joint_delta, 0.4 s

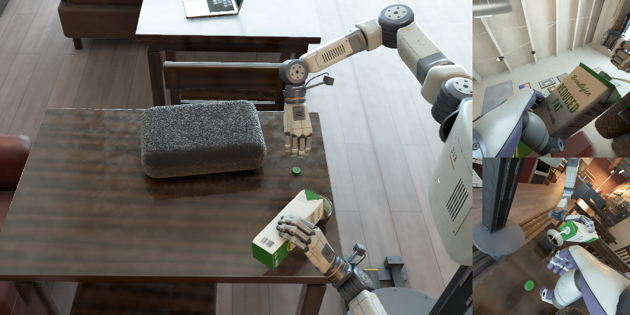R joints 92 81 -107 104 125 -69 -87, 405 -352 118, 0 0 -100, -14 99 0, 38, tips 15 21 124, 21 73 125, 4 73 125, -13 74 121, -28 76 109. L joints 28 28 -84 102 -101 -59 122, 469 -52 120, 86 -49 -17, -13 12 -99, 61, tips 16 -6 124, 21 -81 125, 4 -82 125, -12 -82 122, -27 -80 109. Torso joints 652. Camera 625 701 1209, -2 -68 -74, -100 1 2

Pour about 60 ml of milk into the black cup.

R500501500501500500500501t500500500i500500500m500500500r500500500l500500500 L500501501502501500499485t501470496i500513498m500506499r500502500l500502500
